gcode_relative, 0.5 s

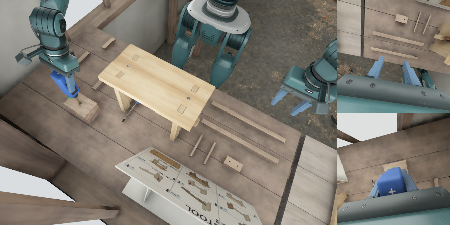R 671 -255 200, 27 0 -96, -1 -100 0, 42. L 411 369 271, 0 0 -100, -1 -100 0, 50. Base. Camera 835 196 750, -42 -19 -89, -51 86 6

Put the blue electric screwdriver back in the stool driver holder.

T1 G91 G1 X0.7 Y0.3 Z-28.1 A0.1 B0.3 C0.0 S65.9
